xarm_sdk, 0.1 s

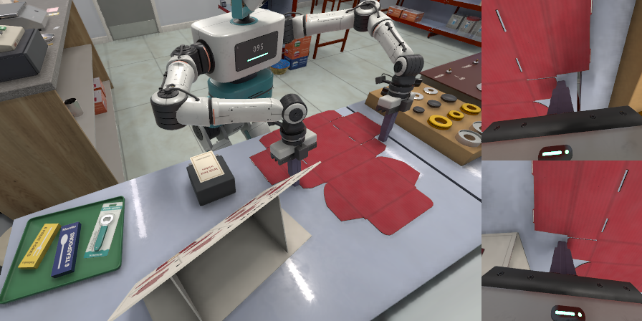R 528 -170 14, 18 3 -98, 17 98 7, 0. L 598 239 14, 16 -9 -98, 17 98 -7, 0. Base. Camera 792 -577 603, -55 41 -73, 62 78 -3
right.set_servo_cartesian([528.4, -170.2, 14.4, 176.2, 10.1, 169.4])
right.set_gripper_position(0)
left.set_servo_cartesian([598.2, 239.1, 14.4, -176.1, 10.1, 171.0])
left.set_gripper_position(0)
base.move(0.0, 0.0, 0.0)

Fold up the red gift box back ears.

right.set_servo_cartesian([529.4, -163.1, 17.4, 175.9, 10.0, 169.4])
left.set_servo_cartesian([597.2, 232.0, 17.4, -175.9, 9.9, 171.0])
